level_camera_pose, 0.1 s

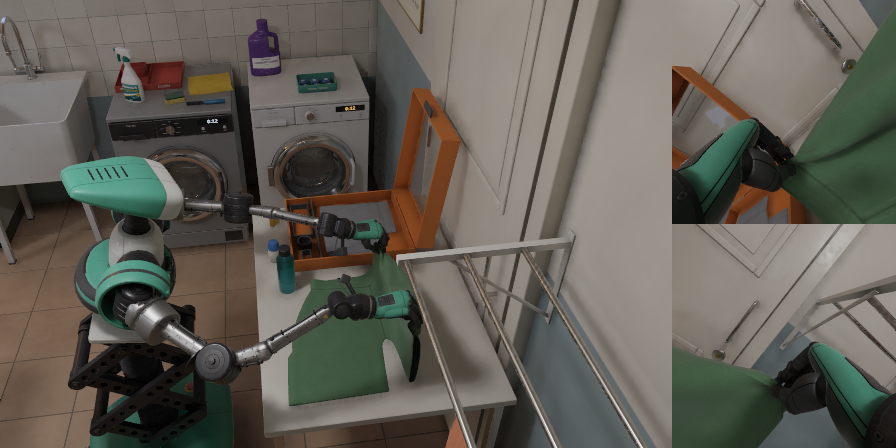R 191 1164 1094, 60 79 9, 78 -61 12, 0, tips 19 37 124, 22 51 126, 4 46 124, -12 47 121, -28 49 109. L 129 1263 1485, 38 89 23, -90 42 -10, 1, tips 17 -35 124, 22 -51 126, 4 -50 126, -13 -47 121, -27 -49 109. Base. Camera 1418, -1 62 79, 100 1 0
R548791523560579509578439512000t500500500i500500500m500500500r500500500l500500500 L532816621538589523410542490001t500500500i500500500m500500500r500500500l500500500 B500500500

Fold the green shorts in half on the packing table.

R547791523t503545473i496472484m502488493r500500501 L532816621538589523410542490000t505455473i496528485m501515491r500499500
